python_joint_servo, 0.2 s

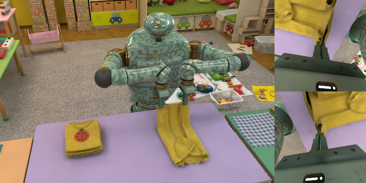R joints 118 25 -93 126 129 -103 42, 400 -60 874, 2 0 -100, 100 0 2, 4. L joints 115 30 -91 129 129 -106 43, 402 80 873, 4 -1 -100, -100 -1 -4, 4. Torso joints 168. Base. Camera 1423 -425 1683, -81 19 -55, 23 97 -1
right.servo_j([2.052, 0.441, -1.628, 2.192, 2.258, -1.804, 0.734])
right.gripper.move(0.004)
left.servo_j([2.009, 0.520, -1.591, 2.243, 2.245, -1.855, 0.744])
left.gripper.move(0.004)
torso.move(0.168)
base.move(0.000, 0.000, 0.000)

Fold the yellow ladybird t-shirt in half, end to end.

right.servo_j([2.073, 0.444, -1.611, 2.103, 2.316, -1.838, 0.660])
right.gripper.move(0.000)
left.servo_j([2.034, 0.521, -1.573, 2.149, 2.307, -1.885, 0.665])
left.gripper.move(0.000)
